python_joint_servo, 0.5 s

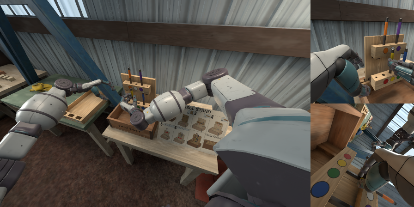R joints 83 48 -108 120 -29 -82 19, 695 -206 251, 77 -64 -1, 64 77 -3, 8, tips 22 43 153, 30 71 155, 6 71 155. L joints 73 19 -56 59 114 -60 -34, 810 -77 259, -30 -56 -77, -53 77 -36, 69, tips 21 -13 153, 30 -102 154, 6 -103 154. Torso joints 551. Base. Head -32 44. Camera 122 -44 734, 61 -38 -69, -53 -85 0
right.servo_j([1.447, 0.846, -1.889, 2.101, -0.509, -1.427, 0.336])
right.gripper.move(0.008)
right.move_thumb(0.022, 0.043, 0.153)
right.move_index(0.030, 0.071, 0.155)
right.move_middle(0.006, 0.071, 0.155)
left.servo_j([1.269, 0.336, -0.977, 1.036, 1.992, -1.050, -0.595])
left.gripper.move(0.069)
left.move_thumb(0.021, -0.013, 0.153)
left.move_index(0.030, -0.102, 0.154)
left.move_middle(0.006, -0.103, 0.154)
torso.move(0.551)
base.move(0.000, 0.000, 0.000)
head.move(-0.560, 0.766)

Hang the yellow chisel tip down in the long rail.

right.servo_j([1.440, 0.843, -1.890, 2.094, -0.522, -1.428, 0.344])
right.gripper.move(0.000)
right.move_thumb(0.021, 0.050, 0.151)
right.move_index(0.030, 0.065, 0.154)
right.move_middle(0.006, 0.068, 0.154)
